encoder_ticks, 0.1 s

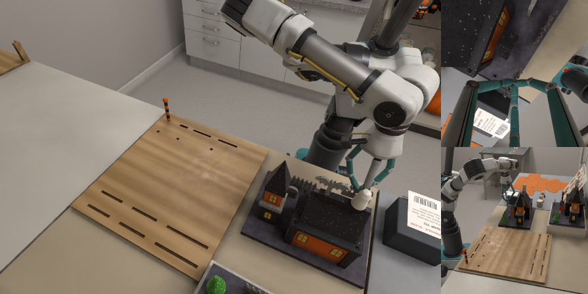R joints -28 144 57 110 -56 72 73, 499 -63 90, 6 8 -99, -97 24 -4, 1, tips 0 -10 198, 3 4 197, -5 3 197. Torso joints 169. Base. Camera 944 -337 651, -66 -14 -74, -22 98 1
1726,3692,2693,3299,1406,2863,2879,1,0,-10,198,3,4,197,-5,3,197,169,0,0,2048

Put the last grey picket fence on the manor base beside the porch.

1671,3692,2723,3308,1357,2848,2915,3,0,4,193,-9,-7,190,8,-5,191,169,0,0,2048
